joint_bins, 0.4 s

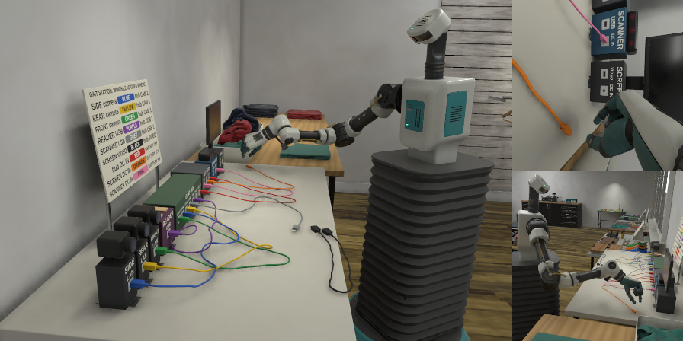R joints 7 52 98 14 -58 -7, 494 -587 865, 9 -66 -74, 99 14 0, 9, tips 16 30 125, 15 65 126, 7 43 74, -10 40 66, -21 39 60. Torso joints 283. Base. Camera 1192 1078 1325, -39 -87 -28, -92 40 2

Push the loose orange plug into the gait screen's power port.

124 121 121 116 133 137 24 128 128 128 128 128 128 128 128 128 128 128 128 128 128 128 128 128 128 128
